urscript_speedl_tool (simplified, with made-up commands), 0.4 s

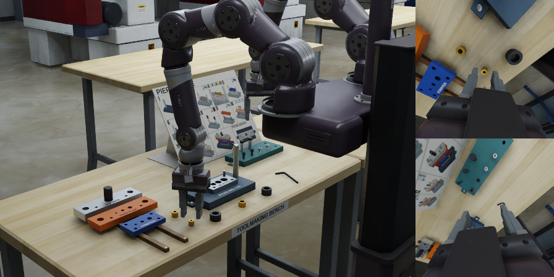R 171 551 1810, 0 100 0, 100 0 7, 70. L -47 696 1383, -1 100 0, 97 1 -23, 32. Base. Camera 736, 0 33 94, 100 0 0

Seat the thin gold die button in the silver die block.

right: speedl(in_tool([0.000, 0.000, 0.000, 0.00, 0.00, 0.00]), a=5)
right: rq_move(65)
left: speedl(in_tool([-0.002, 0.001, 0.043, 0.00, 0.00, 0.00]), a=5)
left: rq_move(168)
set_base([0.000, 0.000, 0.000])
